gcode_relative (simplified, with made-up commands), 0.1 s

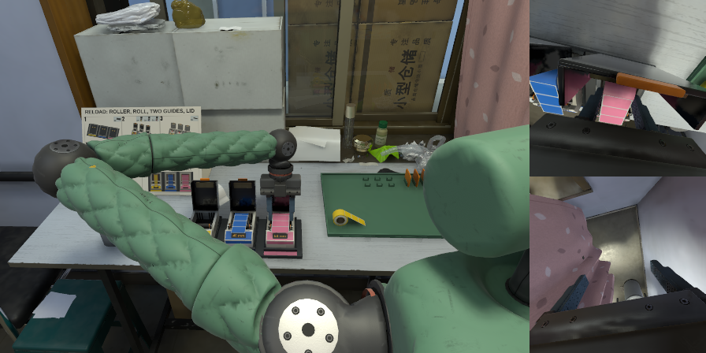R 755 -519 277, 0 0 -100, 0 -100 0, 110. L 567 294 64, -24 0 -97, -1 -100 0, 49. Base. Camera -219 263 726, 83 8 -56, 6 -100 -4

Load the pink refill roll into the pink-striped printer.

T2 G91 G1 X0.0 Y0.0 Z0.0 A0.0 B0.0 C0.0 S44.4
